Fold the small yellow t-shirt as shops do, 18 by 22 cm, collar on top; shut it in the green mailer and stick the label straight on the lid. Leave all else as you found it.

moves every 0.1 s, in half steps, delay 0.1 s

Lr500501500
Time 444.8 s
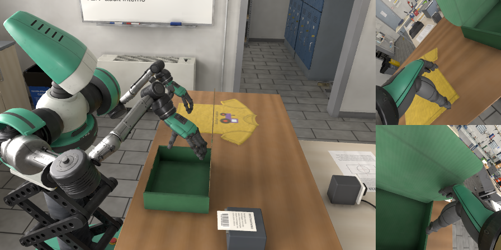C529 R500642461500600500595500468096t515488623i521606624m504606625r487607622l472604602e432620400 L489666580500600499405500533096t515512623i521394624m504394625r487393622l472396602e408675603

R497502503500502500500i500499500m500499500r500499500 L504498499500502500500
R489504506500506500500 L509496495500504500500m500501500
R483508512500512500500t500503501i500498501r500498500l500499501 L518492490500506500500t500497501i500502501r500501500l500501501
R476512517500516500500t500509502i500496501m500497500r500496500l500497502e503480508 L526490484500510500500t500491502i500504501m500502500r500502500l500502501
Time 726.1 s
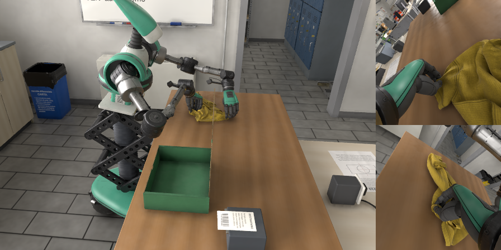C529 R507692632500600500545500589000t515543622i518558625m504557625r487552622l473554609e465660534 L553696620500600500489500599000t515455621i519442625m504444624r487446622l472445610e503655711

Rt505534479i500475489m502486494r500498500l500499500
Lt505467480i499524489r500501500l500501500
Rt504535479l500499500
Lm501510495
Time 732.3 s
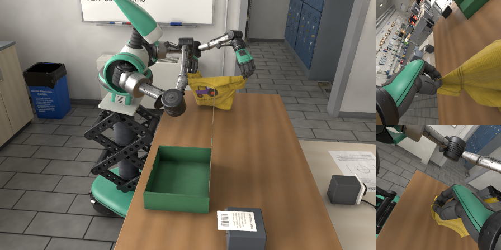C529 R499641640493600501525501597000t518543623i521557626m505556626r487549622l472551610e486640546 L575642633524597497484507598000t516454622i520442626m504445624r487449622l472447610e509631713

R506448517501498502500 L504446518499500492500
R507448519 L503448520499500492500
R505448521501500502500 L503446520499500492500
R505448520501500502500 L503448520499500492500
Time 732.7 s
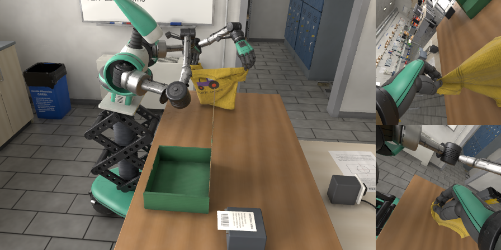C529 R500630643492600501525501597000t518543623i521557626m505556626r487549622l472551610e491634551 L576632636529596497484508598000t516454622i520442626m504445624r487449622l472447610e509627714

R505448520501498502500 L503448522499500492500
R505448521501498502500 L503448522499500492500
R506450523 L503450522499500492500
R506450523501500502500 L502450523499500492500
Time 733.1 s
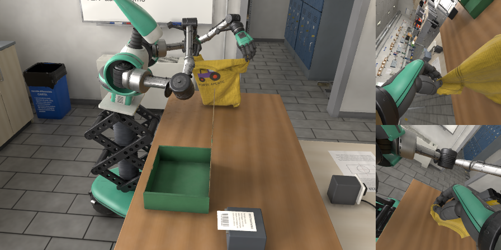C529 R501620648491600501524501597000t518543623i521557626m505556626r487549622l472551610e495627558 L577621641535594496485509598000t516454622i520442626m504445624r487449622l472447610e509623715

R503450522501498502500 L502450523499500492500e495474510
R503450522501498502500 L502450523499500492500
R504450524501498502500 L502452525500500494500
R505450526e502456531 L502452525500500494500l500501500
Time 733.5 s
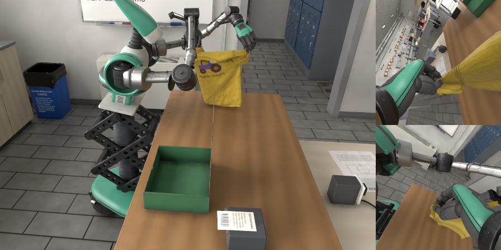C529 R502610652489599501523501597000t518543623i521557626m505556626r487549622l472551610e497619565 L578611645540591496486511598000t516454622i520442626m504445624r487449622l472447610e508618717

R505452526501498502500e498450524 L502450525500500494500
R505452526e492440520 L503452527501500496500
R504454528501498502500e489440518 L503452527501500496500
R504452528e488438519 L503452527500500494500
